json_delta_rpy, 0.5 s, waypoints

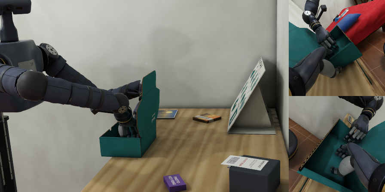R 535 -51 17, 2 0 -100, 1 100 0, 48, tips 15 17 124, 21 78 125, 4 80 125, -12 81 121, -28 83 109. L 545 99 29, 7 -21 -98, 3 98 -21, 23, tips 16 -32 123, 21 -70 125, 4 -70 125, -12 -72 122, -28 -68 109. Base. Camera 975 -1390 510, -26 94 -21, 97 25 -6

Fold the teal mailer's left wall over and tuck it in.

{"right": {"position": {"x": -0.5, "y": -6.9, "z": -18.4}, "rotation": {"roll": -1.6, "pitch": 1.1, "yaw": -0.1}, "grip": 0.62, "thumb": {"thumb_x": 0.0, "thumb_y": -10.6, "thumb_z": 1.2}, "index": {"index_x": 0.0, "index_y": 3.7, "index_z": 0.3}, "middle": {"middle_x": 0.9, "middle_y": -1.4, "middle_z": 0.0}, "ring": {"ring_x": 0.0, "ring_y": -0.6, "ring_z": 0.0}, "little": {"little_x": 0.1, "little_y": -0.5, "little_z": -0.1}}, "left": {"position": {"x": 3.4, "y": 2.9, "z": -4.0}, "rotation": {"roll": 0.8, "pitch": 0.6, "yaw": 0.4}, "grip": 0.06, "thumb": {"thumb_x": 1.2, "thumb_y": -12.8, "thumb_z": -4.0}, "index": {"index_x": -0.3, "index_y": 13.1, "index_z": -3.1}, "middle": {"middle_x": -0.1, "middle_y": 8.2, "middle_z": -1.8}, "ring": {"ring_x": 0.0, "ring_y": 3.5, "ring_z": 0.0}, "little": {"little_x": 0.0, "little_y": 1.5, "little_z": 0.0}}}
